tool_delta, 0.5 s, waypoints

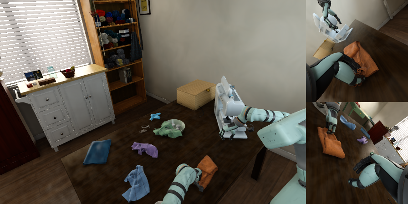R 392 714 800, 1 100 0, -98 0 22, 25, tips 13 21 104, 18 59 105, 4 58 105. L 173 831 608, 5 100 7, -60 9 -79, 13, tips 13 -24 104, 18 -49 106, 3 -49 105. Base. Camera 845, -4 47 88, 100 8 0

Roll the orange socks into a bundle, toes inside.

R500500500500500500499t500500500i500500500m500500500 L499496502499500499487t500493500i500511498m500509500 B500500500
